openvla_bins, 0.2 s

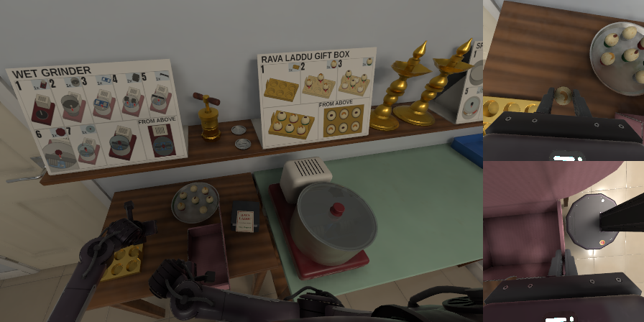R -138 419 607, 20 65 73, 19 71 -68, 5. L -370 271 744, -12 29 95, 97 -17 17, 36. Base. Head -9 46. Camera 1601, 0 -69 -72

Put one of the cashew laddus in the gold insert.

128 128 128 128 128 128 0 98 144 114 128 125 125 79 128 128 128 128 128
